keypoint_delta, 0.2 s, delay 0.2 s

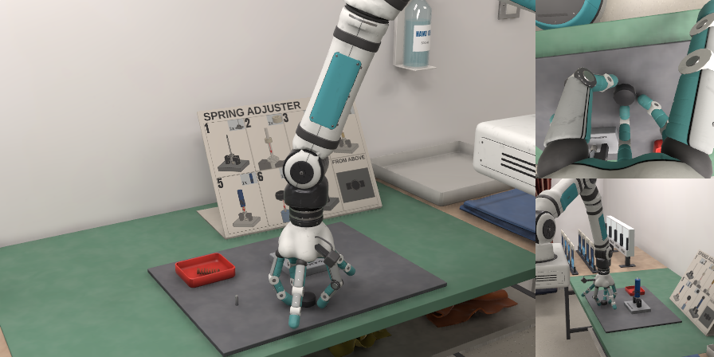R 59 631 1157, 0 100 0, -86 0 52, 44, tips 0 -30 146, 113 -37 129, 18 24 146, -18 24 146, -111 -36 131. Camera 1417, -1 33 94, 100 2 0

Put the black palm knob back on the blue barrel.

R499500500495500504506500497t500504500i500500500m497496500r503496500l497499497
